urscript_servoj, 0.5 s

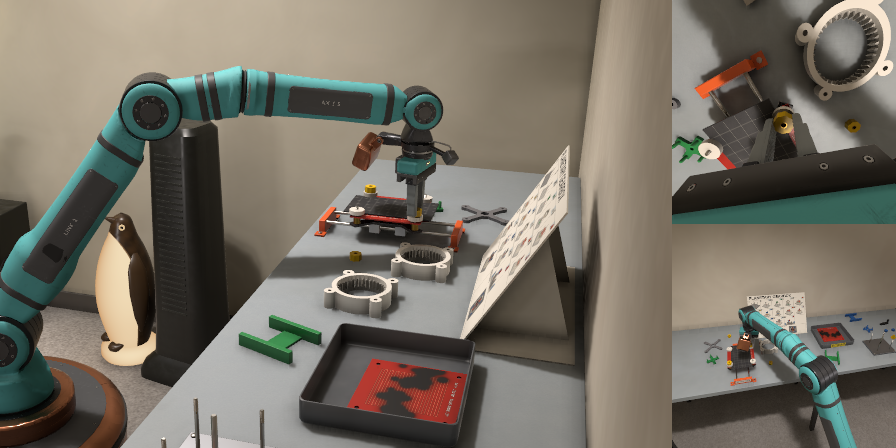R joints 5 30 66 0 83 -143, 949 -83 91, 1 0 -100, -67 -74 0, 24. Base. Camera 358 -1676 687, 23 91 -35, 97 -24 2
servoj([0.0923, 0.5239, 1.1508, -0.0013, 1.4550, -2.4997])
rq_move(199)
set_base([0.000, 0.000, 0.0000])

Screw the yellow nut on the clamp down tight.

servoj([0.0909, 0.5265, 1.1473, -0.0059, 1.4622, -1.2986])
rq_move(212)
set_base([0.000, 0.000, 0.0006])
